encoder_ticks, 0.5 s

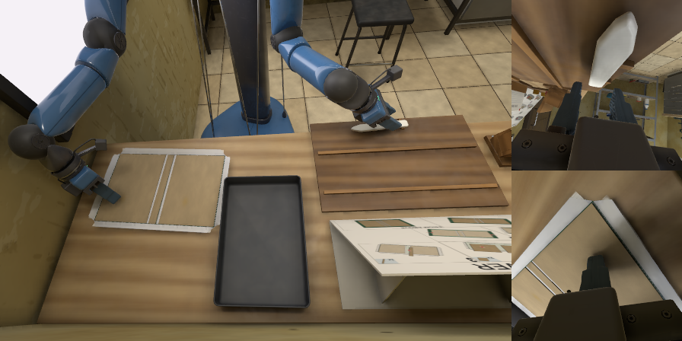R joints -3 42 51 19 -87 19, 692 -116 16, 10 32 -94, -27 -90 -34, 0. L joints 37 -5 114 -47 -91 -115, 272 567 49, -28 72 -64, -93 -36 0, 40. Torso joints 624. Base. Camera 807 391 620, -43 -22 -88, -30 95 -9
2018,2531,2627,2260,1062,2267,0,2471,1993,3345,1509,1018,739,40,624,0,0,2048

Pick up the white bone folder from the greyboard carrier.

2017,2531,2623,2260,1065,2267,0,2471,1986,3309,1508,1047,770,40,624,0,0,2048
